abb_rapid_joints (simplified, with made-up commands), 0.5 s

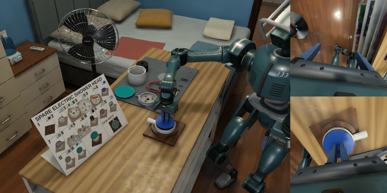R joints 84 43 -83 83 -95 92 21, 531 -246 878, -1 0 -100, 34 -94 0, 11. L joints 135 52 -123 102 -64 90 -125, 436 276 1037, 1 0 -100, 22 -98 0, 110. Torso joints 325. Base. Camera 1212 490 1802, -47 -63 -61, -80 60 0
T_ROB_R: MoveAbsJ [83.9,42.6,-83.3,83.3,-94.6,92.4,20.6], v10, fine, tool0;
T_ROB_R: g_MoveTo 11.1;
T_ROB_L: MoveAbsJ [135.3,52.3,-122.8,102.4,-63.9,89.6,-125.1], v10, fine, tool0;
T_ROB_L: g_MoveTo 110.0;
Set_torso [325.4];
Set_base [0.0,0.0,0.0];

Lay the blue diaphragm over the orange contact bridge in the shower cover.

T_ROB_R: MoveAbsJ [83.3,42.3,-83.7,83.0,-95.1,91.9,20.6], v10, fine, tool0;
T_ROB_R: g_MoveTo 0.0;
